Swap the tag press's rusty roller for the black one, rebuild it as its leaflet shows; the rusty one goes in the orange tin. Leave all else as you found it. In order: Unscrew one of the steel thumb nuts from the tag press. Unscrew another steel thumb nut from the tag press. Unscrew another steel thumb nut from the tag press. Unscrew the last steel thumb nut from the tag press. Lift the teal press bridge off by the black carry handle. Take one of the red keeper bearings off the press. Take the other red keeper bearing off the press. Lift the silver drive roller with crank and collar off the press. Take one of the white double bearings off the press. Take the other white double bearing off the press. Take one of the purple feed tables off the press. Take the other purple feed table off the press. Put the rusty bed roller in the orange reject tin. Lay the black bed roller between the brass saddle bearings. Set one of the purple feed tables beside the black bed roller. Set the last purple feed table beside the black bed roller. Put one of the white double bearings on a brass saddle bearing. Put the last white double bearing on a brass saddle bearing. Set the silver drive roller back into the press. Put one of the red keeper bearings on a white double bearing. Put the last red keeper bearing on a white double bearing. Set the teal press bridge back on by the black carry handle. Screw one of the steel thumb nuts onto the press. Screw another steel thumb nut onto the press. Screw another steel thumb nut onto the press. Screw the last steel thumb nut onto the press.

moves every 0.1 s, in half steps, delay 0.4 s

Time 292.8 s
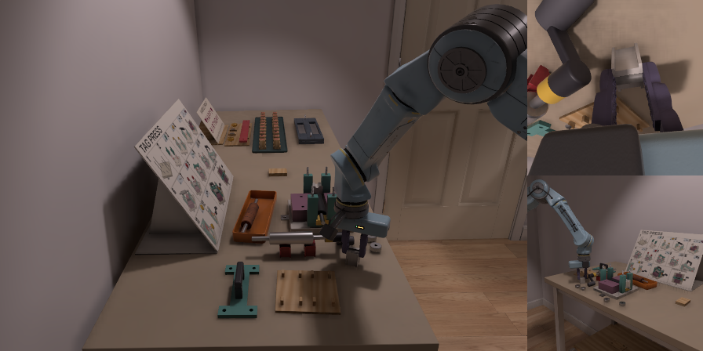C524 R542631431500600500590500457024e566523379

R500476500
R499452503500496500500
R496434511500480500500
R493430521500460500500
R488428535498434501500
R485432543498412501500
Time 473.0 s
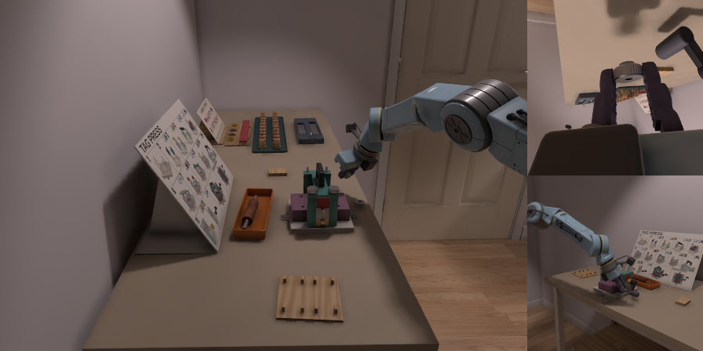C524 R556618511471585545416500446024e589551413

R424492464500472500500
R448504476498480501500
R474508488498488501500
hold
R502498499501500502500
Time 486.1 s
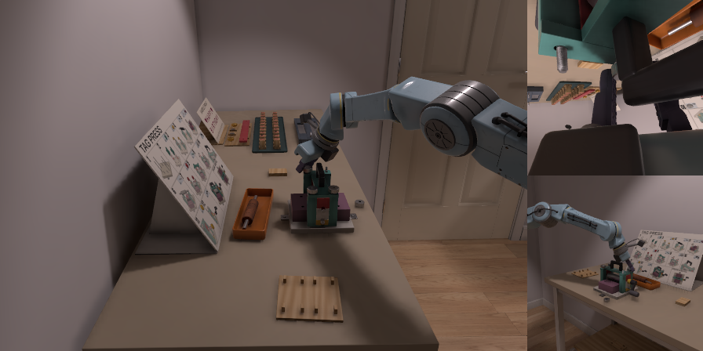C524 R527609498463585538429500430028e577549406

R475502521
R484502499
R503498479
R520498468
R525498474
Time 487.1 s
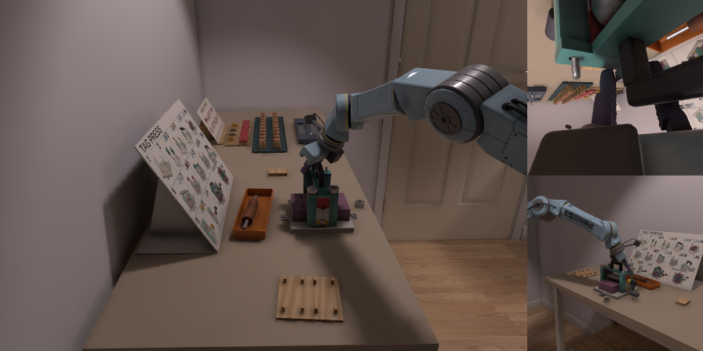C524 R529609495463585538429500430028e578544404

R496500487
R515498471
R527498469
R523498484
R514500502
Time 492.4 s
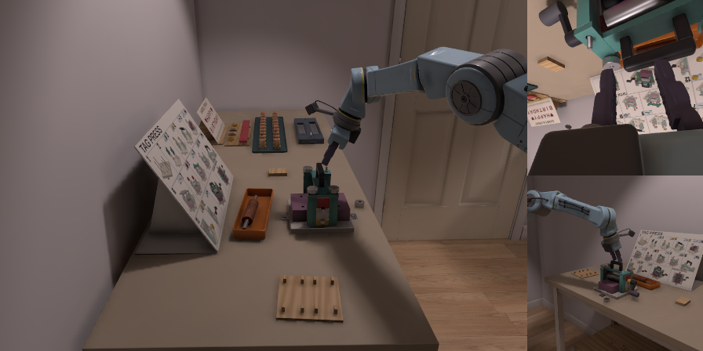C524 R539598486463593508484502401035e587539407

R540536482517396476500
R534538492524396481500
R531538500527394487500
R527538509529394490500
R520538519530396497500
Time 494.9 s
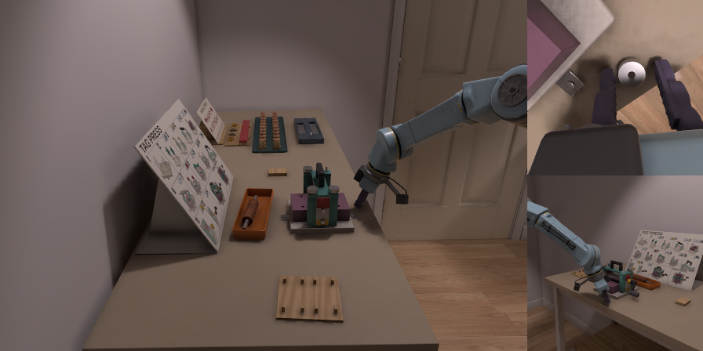C524 R560635490468593519550500586035e613547420

hold
hold
hold
hold
hold
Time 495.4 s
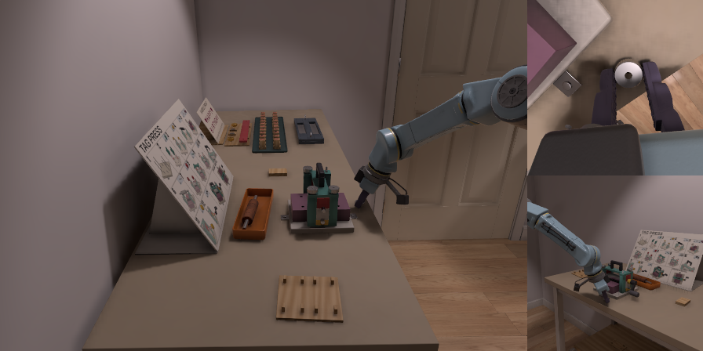C524 R560635490468593519550500586025e613547421

hold
R501490502
R498474501
R492444502
R482418500
R462404501
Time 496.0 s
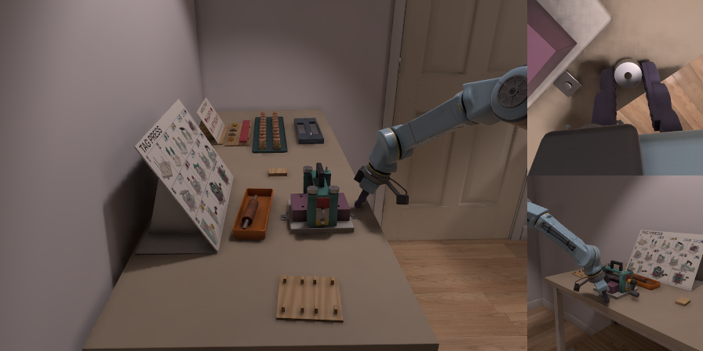C524 R560635490468593519550500586024e613547421

R443406501
R424418504
R418434505
R428460504
R452484501
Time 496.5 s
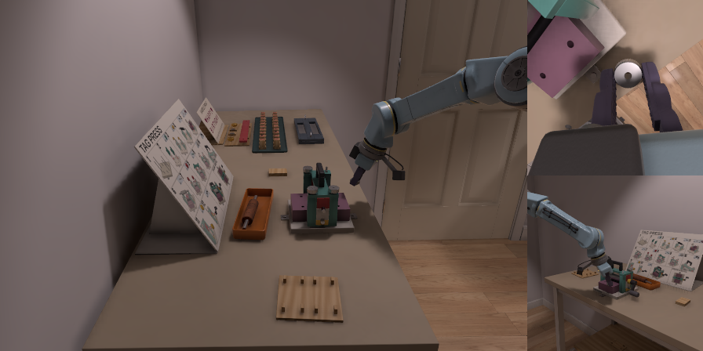C524 R554616491467593519550500586024e611539417

R476496501
hold
hold
hold
hold
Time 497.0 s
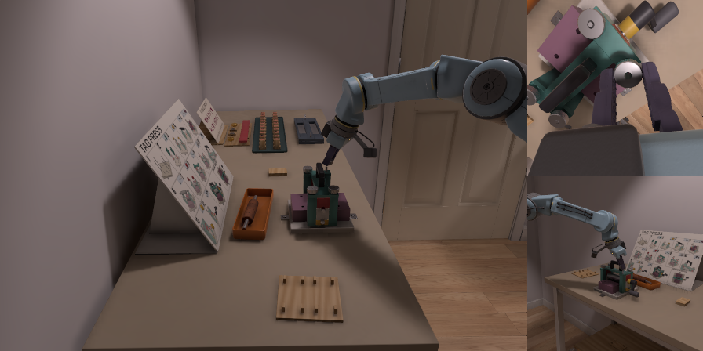C524 R537603491468593519550500586024e597543414

R500502500
R501506502
R501510502
R500510500
R500510500
R500510500
R500510500
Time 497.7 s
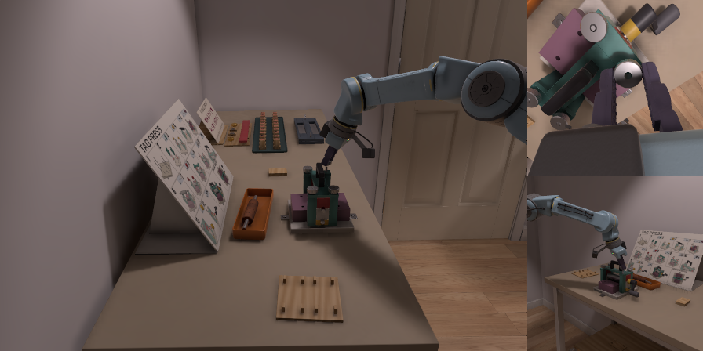C524 R537604491468593519550500586024e596544414

R500510500
hold
R500502500
hold
hold
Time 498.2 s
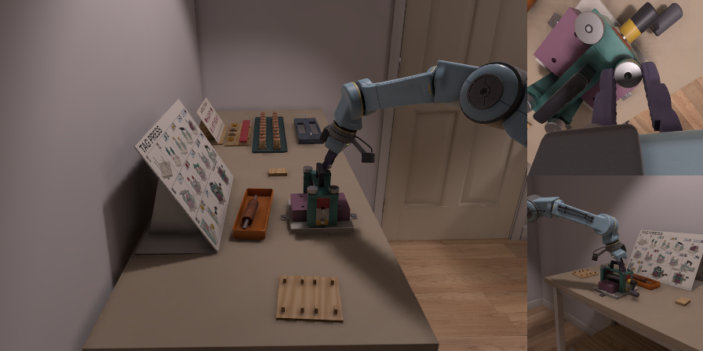C524 R537607492467593519550500586024e596545414

R499498503500518500500
R497500504500538500500
R497500504500546500500
R497500504500540500510
R498500501500506500504
R498498501500476500500
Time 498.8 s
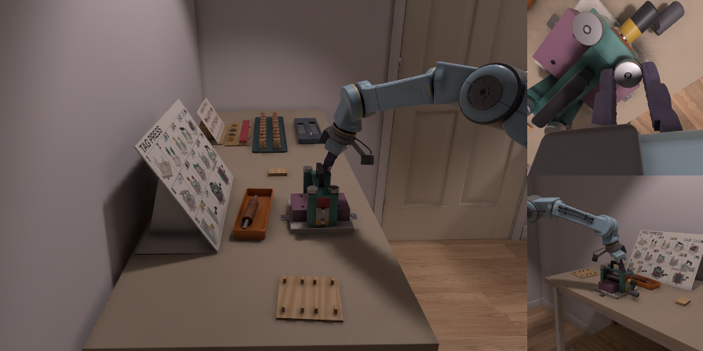C524 R537608491469593520555500584024e596544414

R493500512500476500500
R482500522500490500500
R482502513
R490502494
R508500476
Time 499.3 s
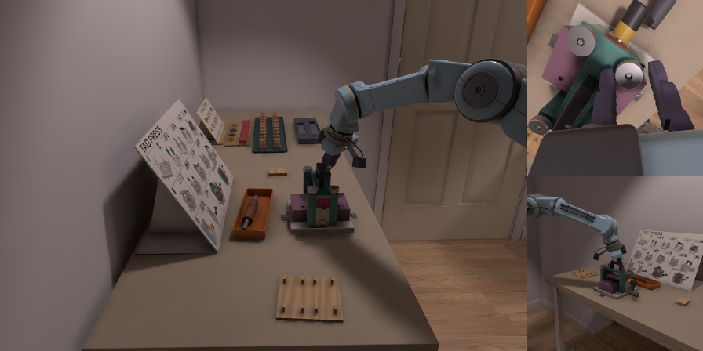C524 R536608492472593525568500574028e593543412

R529500468
R538500468e543434492
R529498486e530468498
R509498509e507506505
R486502527
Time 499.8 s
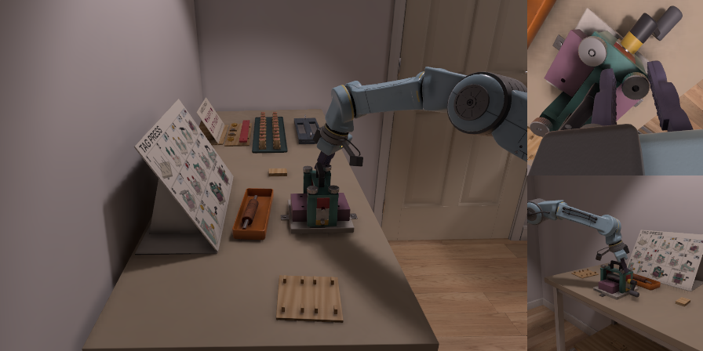C524 R534608493471593524564500577029e592546413

R467502534
R467502532
R478502511
R493502490
R514500473
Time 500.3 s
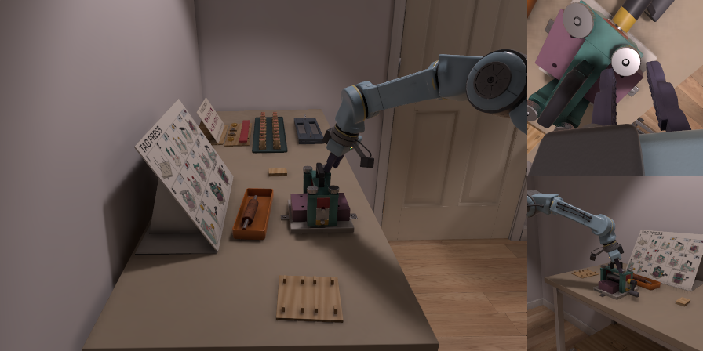C524 R537608491471593524564501577028e596541413

R534498465
R535498472
R523498493
R503500519
R479502530
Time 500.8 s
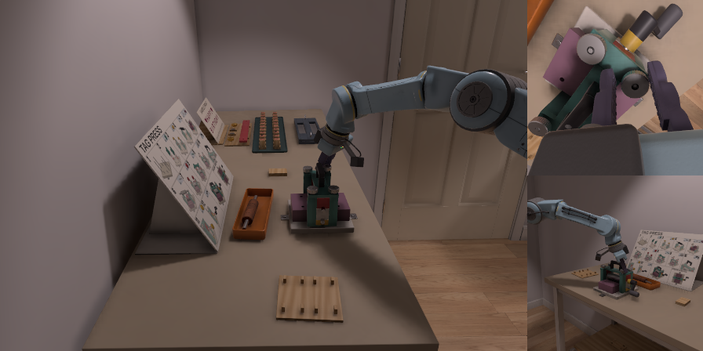C524 R534608492471593524564500577029e593545413

R465502537
R471502527
R484502503
R500500482
R521500470
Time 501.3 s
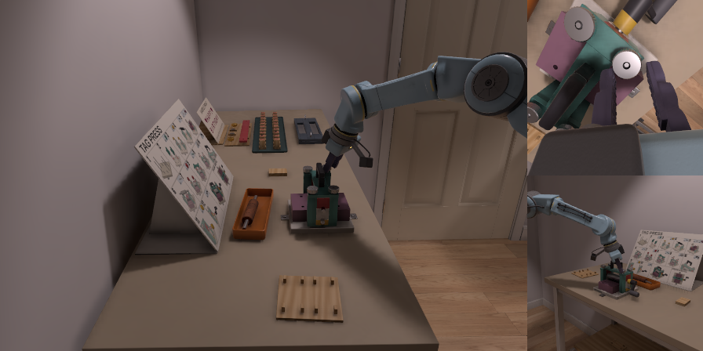C524 R537608491471593523564501577028e595543413

R537498466
R532498478
R518498500
R495502522
R474502533
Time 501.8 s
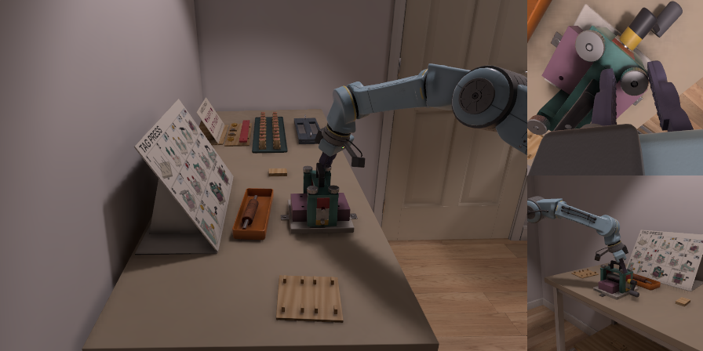C524 R535608492471593524564500577029e594543413

R465502537
R474502519
R486502498
R505500478
R529500468
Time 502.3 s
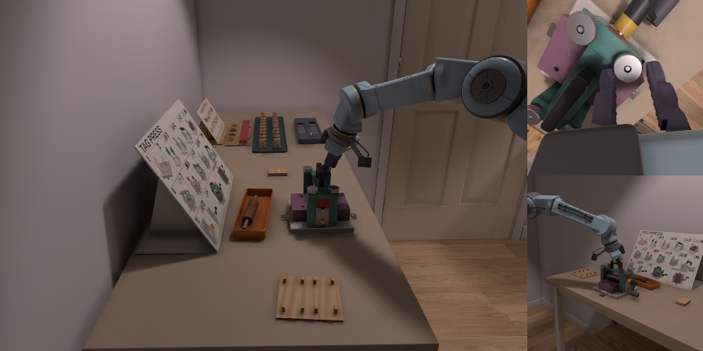C524 R537608491471593523564501577028e594544413

R539498465500500500500
R528498484
R511498508
R491502527
R469502533
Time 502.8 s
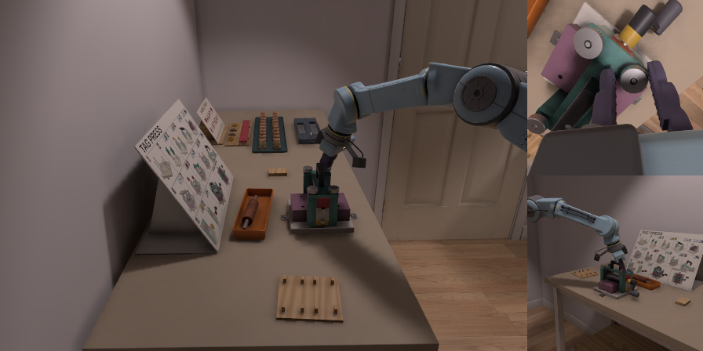C524 R536608491471593524564500577029e594542413

R466502535
R478502513
R493500490
R514498473
R534498465
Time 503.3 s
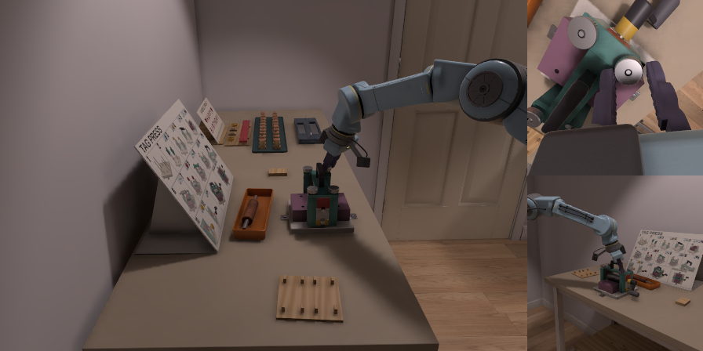C524 R535608492471593524564501577028e593545413

R537498471
R523498493
R503500516
R481502529
R467502536
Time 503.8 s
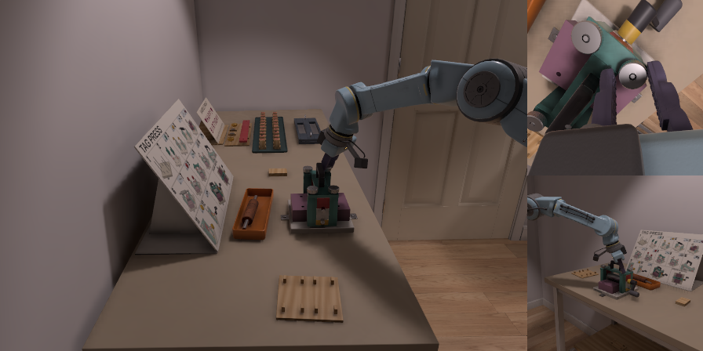C524 R535608491471593524564500577029e595541412

R469502528
R481502507
R497500486
R521500470
R539498465
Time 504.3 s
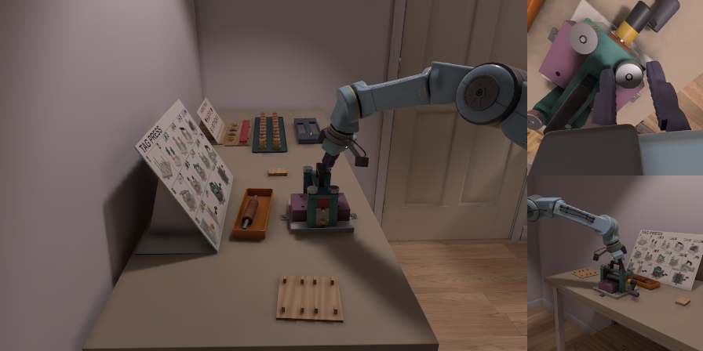C524 R535608493471593523564501577028e593547414

R533496477
R518498500
R498502514
R480502519
R480500514
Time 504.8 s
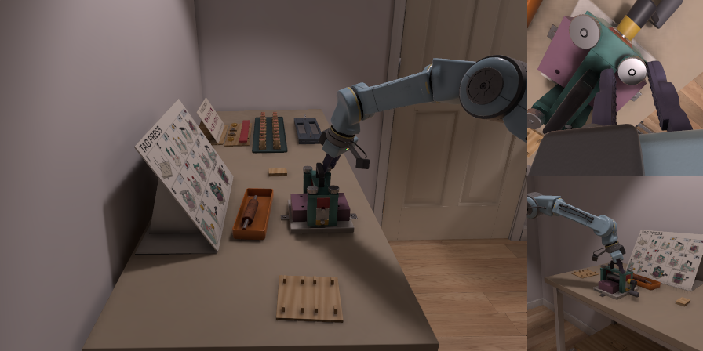C524 R537608490471593524564500577028e596540412

R490502507
hold
hold
hold
R491500513
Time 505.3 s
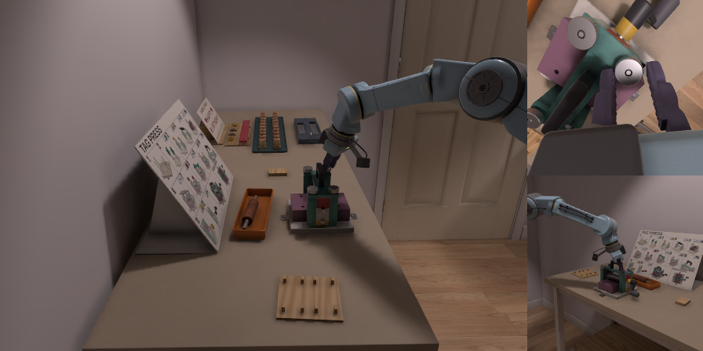C524 R536608492471593524564500577028e594543413

R481500525
R480502514
R490502494
R510498475
R531498467
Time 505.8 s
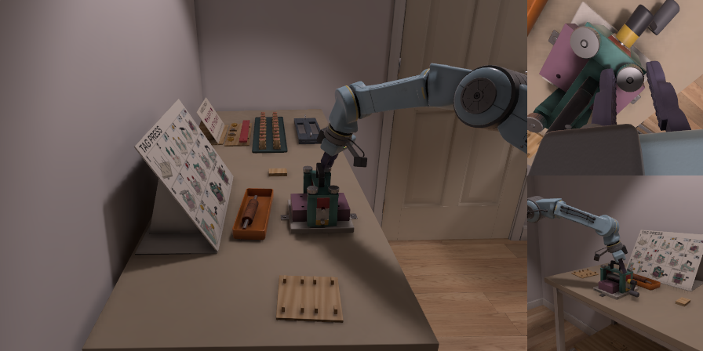C524 R535608492471593524564500577028e593546413

R537498466
R527498487
R509498509
R486502527
R467502534
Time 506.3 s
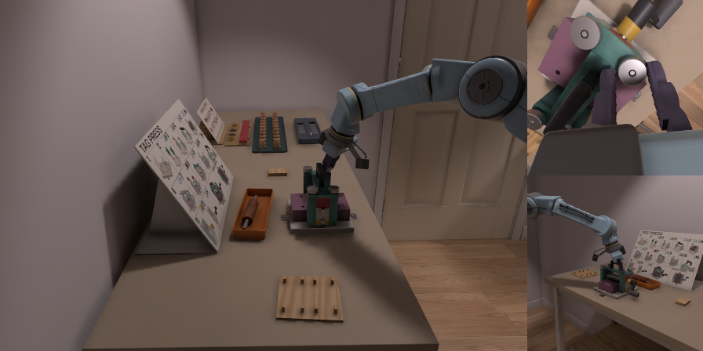C524 R536609491471593524564500577029e594542412

R467502532
R478502511
R494502487
R515500472
R537498466e546426493
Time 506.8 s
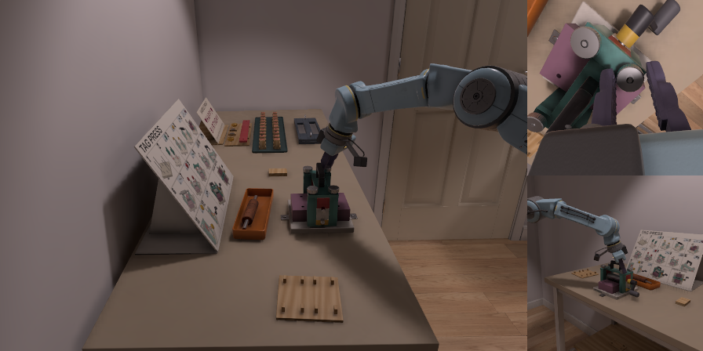C524 R535608492471593523564501577028e593546413

R535498472
R523498493
R500500518
R479502530
R467502536
